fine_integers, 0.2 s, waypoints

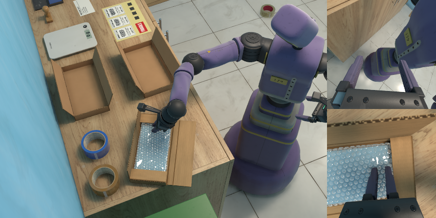R 469 -394 34, 4 -48 -87, -95 -29 11, 13. L 266 86 147, -30 -76 -58, -95 20 23, 68. Camera 1131 -19 1231, -51 -26 -82, -40 92 -4
46896,-39415,3357,22082,-15911,4587,1320,26630,8650,14670,15046,-16475,5070,6800

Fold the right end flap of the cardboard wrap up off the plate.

46703,-39473,3009,21988,-15645,4111,2514,26655,8692,14672,15053,-16478,5064,6800
